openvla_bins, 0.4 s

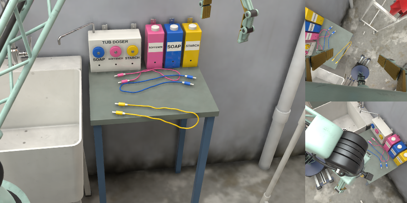R 222 -230 1147, -3 79 61, 50 54 -68, 176. Base. Camera 926, 4 -79 -62

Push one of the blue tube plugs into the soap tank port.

128 128 128 128 128 128 255 181 107 156
